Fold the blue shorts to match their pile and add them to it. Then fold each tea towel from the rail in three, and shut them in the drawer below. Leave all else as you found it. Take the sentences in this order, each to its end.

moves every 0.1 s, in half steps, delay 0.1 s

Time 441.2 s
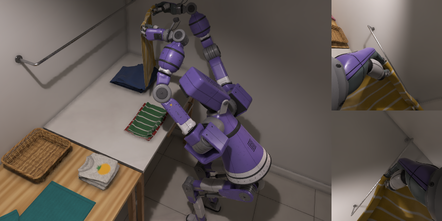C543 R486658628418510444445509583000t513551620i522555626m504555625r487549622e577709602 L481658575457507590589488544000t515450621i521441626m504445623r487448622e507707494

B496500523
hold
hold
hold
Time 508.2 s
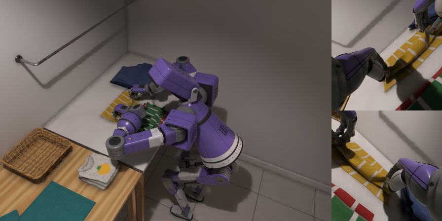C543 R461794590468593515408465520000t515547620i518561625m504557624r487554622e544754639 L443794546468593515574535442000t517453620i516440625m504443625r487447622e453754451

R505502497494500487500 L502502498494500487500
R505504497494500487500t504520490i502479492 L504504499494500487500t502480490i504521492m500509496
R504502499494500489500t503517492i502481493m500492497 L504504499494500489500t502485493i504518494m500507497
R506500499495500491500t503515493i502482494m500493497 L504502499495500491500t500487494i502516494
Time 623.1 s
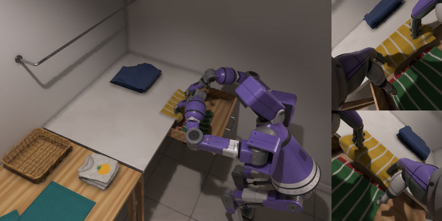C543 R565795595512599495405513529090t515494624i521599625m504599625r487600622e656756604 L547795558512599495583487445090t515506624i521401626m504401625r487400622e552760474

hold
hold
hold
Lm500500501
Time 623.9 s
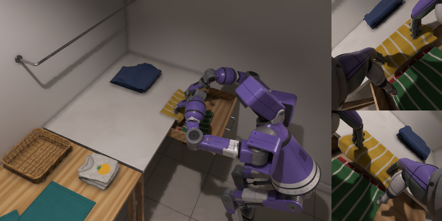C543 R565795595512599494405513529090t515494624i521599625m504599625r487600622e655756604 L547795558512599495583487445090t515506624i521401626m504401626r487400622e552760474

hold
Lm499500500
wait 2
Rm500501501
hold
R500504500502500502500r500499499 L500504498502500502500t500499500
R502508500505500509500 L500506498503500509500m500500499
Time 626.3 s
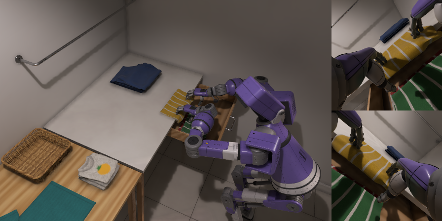C543 R564802596465592517412462527079t515501625i521595626m504595625r488592621e676766604 L547802558465592516576538448080t515500625i521404625m504405625r487406622e551769468

R498508500508500515500t500498500r500500501e512508498 L500510502507500517500t500499500i500501500m500501500r500501500
R498510500509500518500t500504500i500497500m500498500r500495500 L500510500507500517500t500502499r500497500
R500508500508500513500t500500499i500499500m500499500r500501500 L500508500506500513500m500499500e502504500
R500506500503500507500t500499500r500502500 Lt500502500
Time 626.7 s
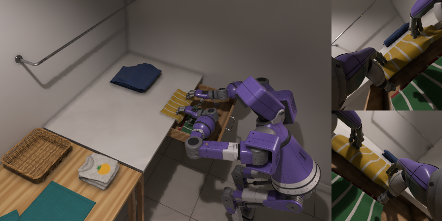C543 R564803596455587521416451524079t515501625i521594626m504594625r488592622e678768604 L546803559455587521571549450077t515498625i521406625m504407625r487407622e552771468

L500502500502500500500
R500500500t500499500 Li500501500
hold
Ri500499500
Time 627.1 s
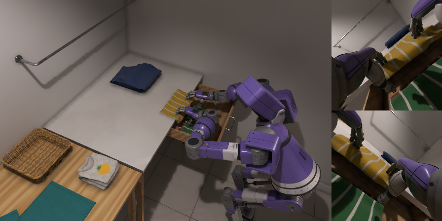C543 R564803596453585523418448524079t515500625i521595625m504593625r488594622e679769603 L546803559453585523570552451079t515500625i521406625m504406625r487406622e552771468

hold
hold
Ri500499500
R498502500502500502500t500501500i500498500 L500502500500500502500t500499500i500502500m500501500r500503500
R498504502505500509500 L498504502503500509500t500494501i500505501m500502500r500506500
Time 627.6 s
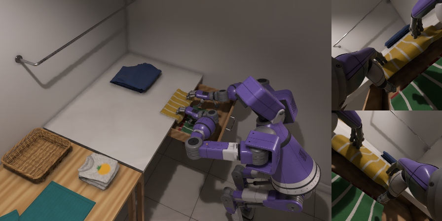C543 R564803596453585523418448524079t515500624i521594625m504593625r488594622e679769603 L546803559453585523570552451079t515500625i521406625m504406625r487406622e552771468

R498506502506500513500t500501500i500498500m500499500r500499500 L496504501506500513500t500501500i500501500m499500500r500501500
R498506502506500515500 L498506502508500515500t500497500i500503500m500501500r500504500
R498506502508500515500t500501500i500498500m500498500r500498500 L496508501508500515500t500503499i500501500r500498500
R498506502508500515500m500499500 L496506501508500515500t500499500i500502500r500501500
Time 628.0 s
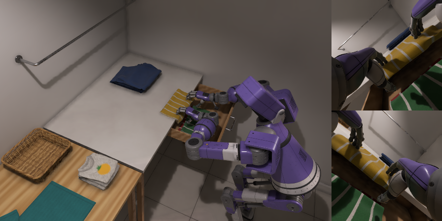C543 R563804596445579526423439521077t515501624i521592625m504593625r488593622e680773602 L546804559445579526565561454075t515498625i521408625m504407625r487410622e553773468

R496506501508500515500t500502500i500498500r500496500 L496506501507500517500t500494500i500505500m500504500r500504500
R496506501508500515500t500501500i500499500m500499500r500499500 L498506502508498515500t500499500i500501500m500501500r500500499e505506509
R498506502507500517500t500502500i500498500r500497500 L498506502508498515500t500496500i500503500m500502500r500504500
R498506502507500517500t500501500i500499500r500501500 L496506501508500515500t500502500i500499500m500499500r500497500
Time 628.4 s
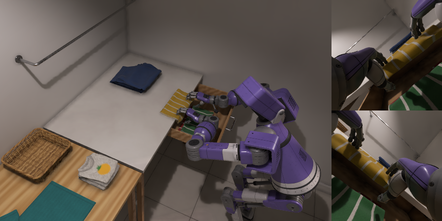C543 R562805597437572530430431518074t515502624i521591625m504592625r488590622e681777600 L545805559437572530558569457070t515495625i521410625m504410625r487412622e554774468

R498504500506500513500m500499500 L498506502506500513500i500499500
R498504500503500507500r500501500 L498504502503500507500
hold
L500500500
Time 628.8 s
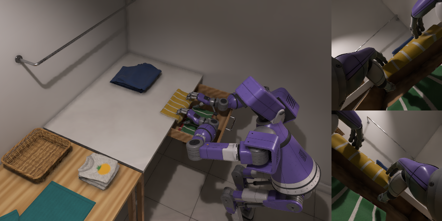C543 R561806597431565533436424515072t515503624i521590625m504591625r488591622e682781598 L544806560431564533552576460072t515496625i521410625m504409625r487410622e555776469

hold
hold
hold
hold
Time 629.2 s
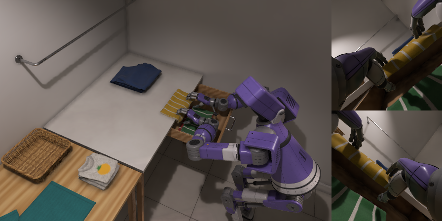C543 R561806597431564533436424515072t515503624i521590625m504591625r488591622e682781598 L544806560431564533552576460072t515496625i521409625m504409625r487409622e555776469

hold
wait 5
R496496501t500498500i500503500m500502500r500502500
R494494501
R491494503t500493500i500507500m500507500r500507500
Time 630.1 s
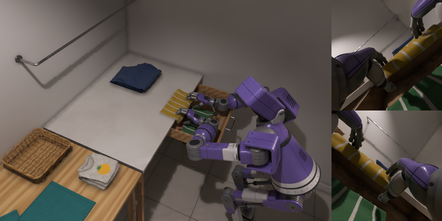C543 R561805597431564533436424515073t515503624i521591625m504591625r488591622e682781598 L544806560431564533552576460072t515496625i521409625m504409625r487409622e555776469

R491496503t500498500i500502500m500502500r500502500
R487496506500498500500t500496500i500504500m500504500r500504500
R482498509
R480498511
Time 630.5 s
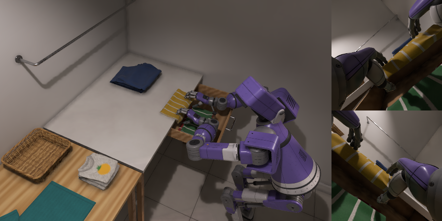C543 R559804598431564532436424514084t515497624i521597625m504596625r488597622e680782598 L544806560431564532552576460072t515496625i521409625m504409625r487409622e555776469

R478498509t500499500
R480498509
R480498509t500499500m500501500r500501500
R480498509e482498501
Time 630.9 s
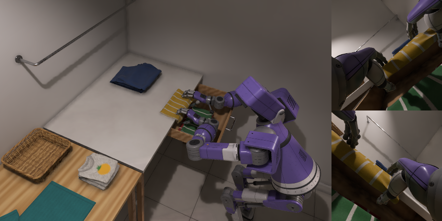C543 R554804600431564532436424514087t515496624i521598625m504597625r488598622e676782598 L544806560431565532552576460072t515496625i521409625m504409625r487409622e555776469

R480498509t500501500i500499500r500498500e482498501
R489496504t500506501i500496501m500498500e490498502
R498496502t500502500i500497500r500499500e498498502
R504494499t500504501i500497501m500499500r500495500e502496502
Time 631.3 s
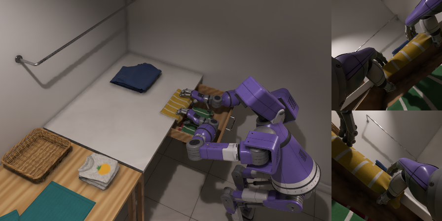C543 R551803602431564532436424514083t515498625i521596626m504597625r488597622e674782599 L544806560431565533552576460072t515496625i521409625m504409625r487409622e555776469

R504492499t500513501i499493501m500497500r500495500
R504494499t500503500i500497500m500495500r500497500
R504494499r500496500
R505494497t500497499i500500499m500495500r500497500
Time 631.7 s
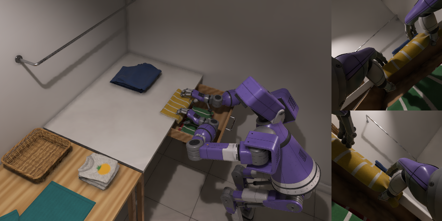C543 R552802601431564532436424514071t515506626i521590626m504594625r488592622e674781599 L544806560431565533552576460072t515496625i521409625m504409625r487409622e555776469

R505494497t500501499i500497499m500495500r500496500
R507494497i500496500m500495500r500497500
R507494497t500504500i500495500m500495500r500495500
R507494497t500505500i500496500m500496500
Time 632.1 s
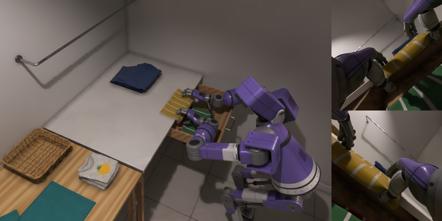C543 R553801601431564532436424514068t515505624i521587625m504587625r488588622e676780599 L544806560431564533552576460072t515496625i521409625m504409625r487409622e554776469

R504494499t500506500i500497500m500499500r500495500
R504494499t501517499i500491500m500495499r500495500
R504494499t500503500i500495500m500495500
R504496499t500502500i500496500m500495500r500497500
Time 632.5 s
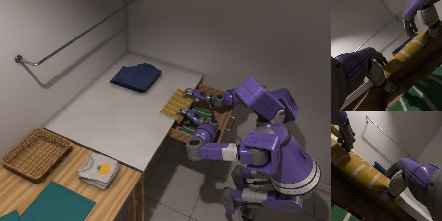C543 R554799600431564532436424514049t516517624i521580625m504582625r488581622e676779600 L544806560431565532552576460072t515496625i521409625m504409625r487409622e554776469

R504496499t500506500i500496500r500494500
R505496497t501519497i500490499m500496499
R503496496t500502500i500496500m500496500
R502496498t499497500i500499500m500495500r500498500
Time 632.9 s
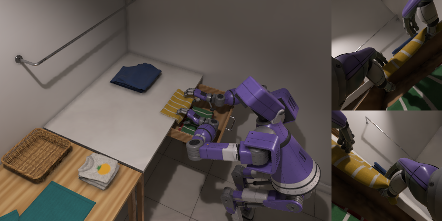C543 R555798600431564532436424514038t516523624i521574625m504578625r488576622e677779600 L544806560431565532552576460072t515496625i521409625m504409625r487409622e554776469

R504496499t499499500i500499500m500500501r500496500
R504496499t501513498i500493499m500499500r500495500
R503496496t500501500i500498500m500496500r500497500
Rt500506499i500496499m500495499r500496500
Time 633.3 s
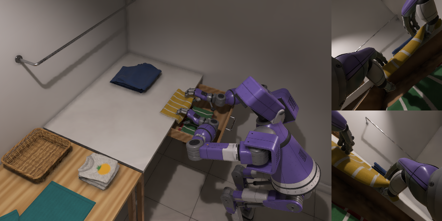C543 R556798600431564532436424514031t515526623i521570625m504575625r488572622e678778600 L544806560431565533552576460072t515496625i521409625m504409625r487409622e554776469

Rt499494502i500502501m500499500r500501500
R502500502t500496501m500499500r500501500
hold
R500500500t500498500
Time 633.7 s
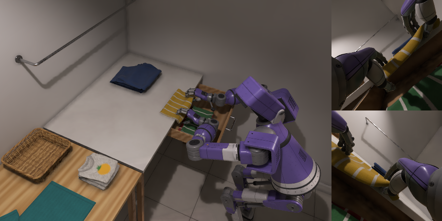C543 R556797599431564532436424514030t515525624i521570625m504572625r488571622e678778600 L544806560431565532552576460072t515496625i521409625m504409625r487409622e555776469

hold
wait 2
R502500500t500503500i500497500m500497500r500497500
R504502499t500506499i500496499m500499500r500494500
R504502499t500502500i500497500m500499500r500498500
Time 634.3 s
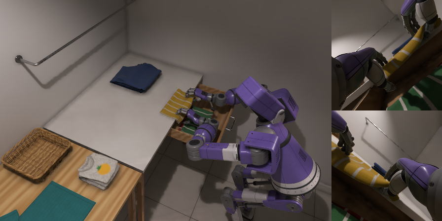C543 R556797599431564532436424514029t515525624i521569626m504569625r488569622e678778600 L544806560431565532552576460072t515496625i521409625m504409625r487409622e555776469

R504502499500502500500t500504500i500495500m500496500r500495500
hold
R504502499t500503500i500495500m500496500r500494500
R504502499t500504500i500496500m500496500
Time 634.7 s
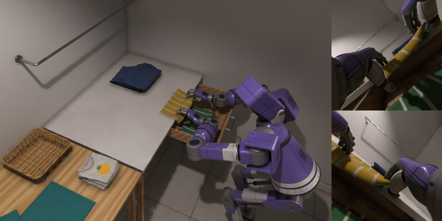C543 R557798599431564533436424515020t515529624i521563625m504565625r488563622e679778600 L544806560431565533552576460072t515496625i521409625m504409625r487409622e554776469

R504502499i500495500m500496500r500495500
R504502499t500504500i500496500m500496500
R504502499t500504500i500494500m500495500r500495500
R504502499t500504500i500494500r500494500
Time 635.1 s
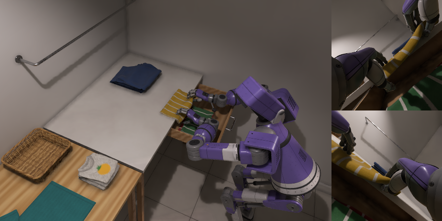C543 R558798599431564533436424515010t515534624i521557626m504560625r488557622e680778600 L544806560431565533552576460072t515496625i521409625m504409625r487409622e554776469

Rt500504500i500493499m500495500r500494500
R502502500t500505500i500493499m500495500r500494499
Rt500505500i500492498m500495500r500494499
Rt500507500i500497499m500495500
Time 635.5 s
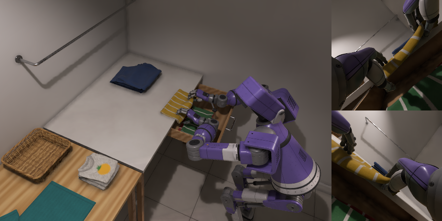C543 R559799599431564533436424515004t515535625i521554627m504554625r488551622e680778600 L544806560431565533552576460072t515496625i521409625m504409625r487409622e555776469

Rt500503499m500495500r500497500
Rm500494500
R500500500t500511497i499492498m500497499
Rt501526491i498485494m500495496
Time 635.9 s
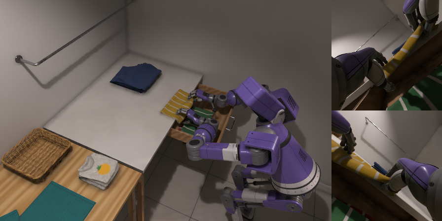C543 R559798599431564533436424515002t516535625i522554627m504551627r488547622e680778600 L544806560431565532552576460072t515496625i521409625m504409625r487409622e555776469

Rt503537483i498478490m501491494
Rt504540479i498475488m501488493
hold
R500504500500502500500
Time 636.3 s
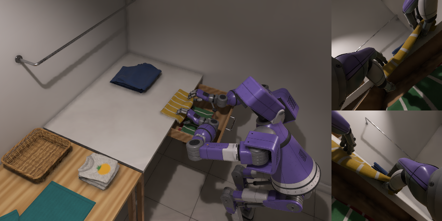C543 R559798599431564533437424515000t516539625i520555627m504553626r488548622e680778600 L544806560431564533552576460072t515496625i521409625m504409625r487409622e555776469

hold
R500504500500500500500
hold
R500504502 Lt500502500i500499500m500499500r500498500
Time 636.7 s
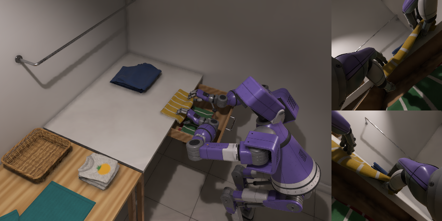C543 R559798598430564533437424515000t516539625i520555627m504553626r487548622e680779600 L544806560431565533552576460072t515496625i521409625m504409625r487409622e555776469

L498498502t500504500i500497500m500497500r500496500
L495496503t500502500i500499500m500499500r500498500
L493496503t500505500i500495500m500495500r500495500
L491496503500502502500t500502500i500498500m500498500r500499500
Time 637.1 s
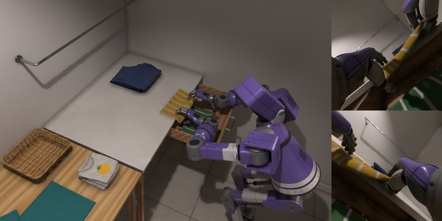C543 R559798599430564533437424515000t516539625i520555627m504553626r487548622e680779600 L543805560431564532552576460079t515500625i521406625m504407625r487406622e554776469

L487496506t500504500i500496500m500496500r500496500
L483496507t500501500i500499500m500498500r500498500
L480498509t500502500i500498500m500498500e497490504
L478498509m500499500r500499500
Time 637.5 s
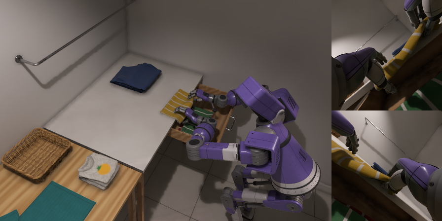C543 R559798599430564533437424515000t516539625i520555627m504553626r487548622e680779600 L540804562430564533551576460085t515504625i521403625m504403625r487402622e554774469

L480498511
L480498511i500499500m500499500r500499500
L480498511
L478498509t500501500i500501500m500501500
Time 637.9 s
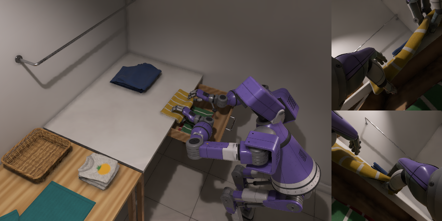C543 R559798599430564533437424515000t516539625i520555627m504553626r487548622e680779600 L536804564431564533551576460087t515504625i521402625m504402625r487402622e554774470

L485498506t501500500m500501500r500504500
L496496501t500493501i500505501m500502500r500506500
L502494500t500499500i500503500m500503500r500501500
L504494499t500498499i500503500m500504500r500501500
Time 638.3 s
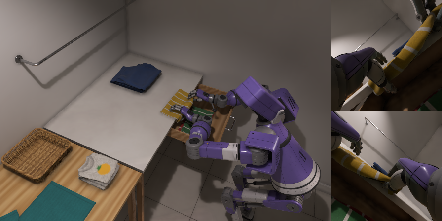C543 R559798599430564533437424515000t516539625i520555627m504553626r487548622e680779600 L534803565431564533551576460081t515501625i521406626m504404625r487406622e553773470

L504496499t500499499i500503499m500504500r500502500
L504494499i500503500m500504500r500504500
L504494499t500495500i500504500m500504500r500505500
L505494497t500495500m500504500
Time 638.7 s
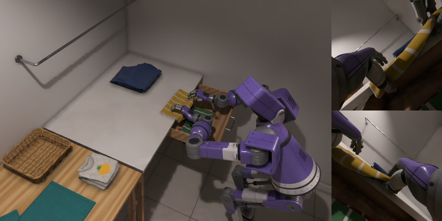C543 R559798599430564533437424515000t516539625i520555627m504553626r487548622e680779600 L535802564431564533551576460075t515499624i521410625m504409625r487409622e553773469

L505494497t500495500i500504500m500504500r500504500e498492500
L505494497t500498500i500501500m500501500r500503500e498490502
L506494499t500489500i500506500m500503500r500506500
L506494499t500498500i500503500r500502500
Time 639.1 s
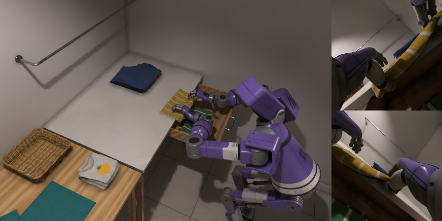C543 R559798599430564533437424515000t516539625i520555627m504553626r487548622e680779600 L536800563431564533551576460067t515495624i521413625m504412625r487413622e553772469

L504494499t500496500i500505500m500505500r500504500
L502496498t500498500i500501500m500501500r500504500
L502496498t500487499i500506500m500503500r500505500
L504496499t500499500i500503500m500503500r500502500
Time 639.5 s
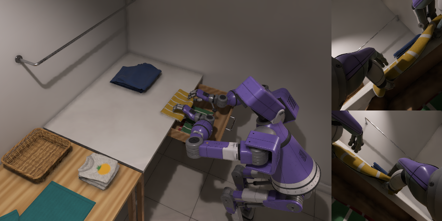C543 R559798599430564533437424515000t516539625i520555627m504553626r487548622e680779600 L537799563431564533551576460057t515489624i521417625m504416625r487418622e553771469

L504496499t500496500i500505500m500505500r500505500
L504496499t500498500i500504500m500505500
L502496498i500505500m500505500r500505500
L502496498t500496500i500505500m500505500r500504500
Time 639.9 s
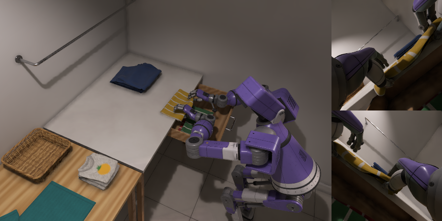C543 R559798599430564533437424515000t516539625i520555627m504553626r487548622e680779600 L538798563431564533551576460045t515483624i521423625m504422625r487423622e553771469

L504496499t500497500i500505500m500505500r500505500
L504496499t500496500i500504500m500505500
L502496498m500501500r500504500
Lt501489498i500507499m500503499r500505500
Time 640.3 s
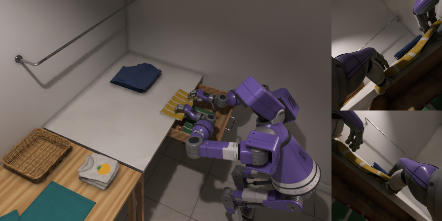C543 R559798599430564533437424515000t516539625i520555627m504553626r487548622e680779600 L538797562431564533551576460035t515479624i521429625m504428625r487429622e553771469

Lt500499500i500501500m500502500r500500499
Lt500496499i500503499m500503499r500503500
Lt499504501i500497500m500500501r500497500
Li500499500r500500501
L502502500t500501500m500499500r500502500
Lt500493499i500504500m500502499r500505500
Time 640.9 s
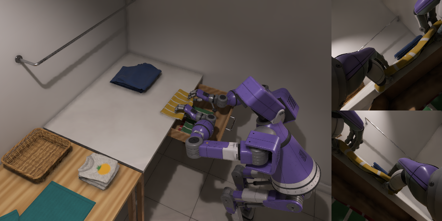C543 R559798599430564533437424515000t516539625i520555627m504553626r487548622e680779600 L538797562430564533551576460031t515476624i521431625m504429626r487431622e552771469

L504502499t500497500i500501500m500504500r500503500
L504502499t500497500i500503500m500504500r500502500
L504502499500500498500t500498500i500504500m500504500r500503500
L504502499t500497500m500505500
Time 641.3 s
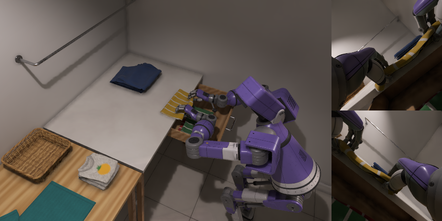C543 R559798599430564533437424515000t516539625i520555627m504553626r487548622e680779600 L539798562431564533551576460024t515472624i521433625m504433625r487435622e553771469

L502502498i500504500m500505500r500504500
L502504498t500497500i500504500m500505500r500503500
L504502499i500504500m500505500r500505500
L504502499t500497500i500504500m500505500
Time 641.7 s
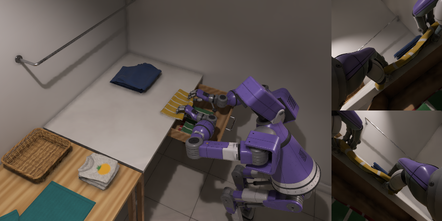C543 R559798599430564533437424515000t516539625i520555627m504553626r487548622e680779600 L540798562431564533552576460014t515469624i521440625m504439625r487439622e553772469

L504502501t500497500i500504500m500505500r500506500
L504502501500498500500t499497500i500504500m500505500r500506500
L502502498t499497500i500504500m500505500r500506500
Lt500497500i500505500m500505500r500506499
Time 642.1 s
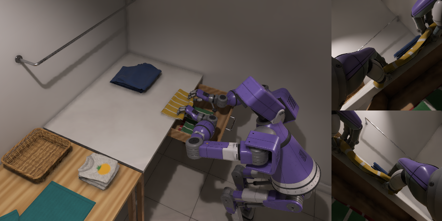C543 R559798599430564533437424515000t516539625i520555627m504553626r487548622e680779600 L541798561431564533552576460006t515466624i521444625m504445625r487446622e553772469

L500502500t500496500i500505500m500505500r500506499
Lt500495500i500505499m500506499
Lt500494500i500506499r500502500
Lt500494498i499504499m500503498
